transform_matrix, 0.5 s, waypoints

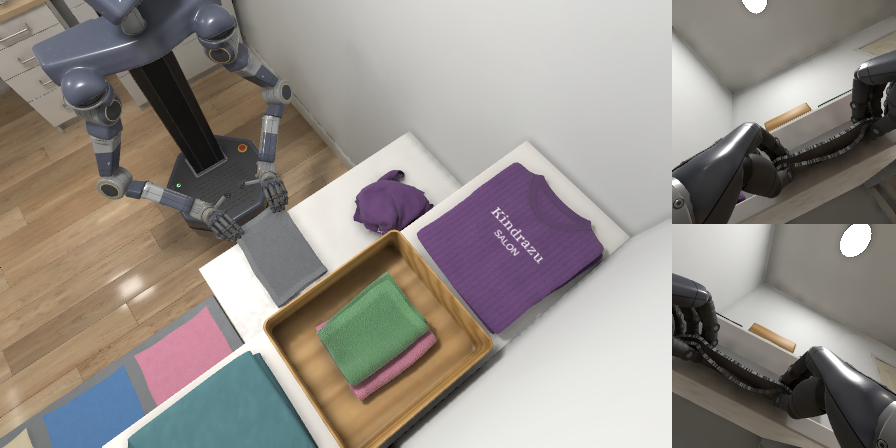R 551 -69 10, 96 26 -8, 8 1 100, 2, tips 14 35 126, 20 53 126, 3 51 127, -13 47 121, -28 49 109. L 549 71 8, 96 -26 -8, -9 1 -100, 2, tips 16 -39 123, 21 -55 125, 5 -57 125, -12 -51 122, -28 -53 109. Base. Camera 1130 -85 1286, -30 21 -93, 58 81 0
right matrix: -0.259 0.083 0.962 0.551 0.966 0.005 0.260 -0.069 0.017 0.997 -0.081 0.010; gripper: 0.002; thumb: 0.014 0.035 0.126; index: 0.020 0.053 0.126; middle: 0.003 0.051 0.127; ring: -0.013 0.047 0.121; little: -0.028 0.049 0.109
left matrix: -0.256 -0.085 0.963 0.549 -0.966 0.008 -0.257 0.071 0.014 -0.996 -0.084 0.008; gripper: 0.002; thumb: 0.016 -0.039 0.123; index: 0.021 -0.055 0.125; middle: 0.005 -0.057 0.125; ring: -0.012 -0.051 0.122; little: -0.028 -0.053 0.109
base: 0.000 0.000 0.000

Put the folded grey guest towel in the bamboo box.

right matrix: -0.259 0.096 0.961 0.551 0.966 -0.001 0.260 -0.069 0.026 0.995 -0.092 0.014; gripper: 0.000; thumb: 0.017 0.063 0.115; index: 0.019 0.039 0.120; middle: 0.004 0.042 0.122; ring: -0.012 0.048 0.121
left matrix: -0.264 -0.092 0.960 0.549 -0.964 0.011 -0.265 0.071 0.014 -0.996 -0.092 0.012; gripper: 0.000; thumb: 0.018 -0.057 0.116; index: 0.020 -0.044 0.121; middle: 0.004 -0.052 0.123; little: -0.028 -0.052 0.109
base: 0.001 0.000 0.000
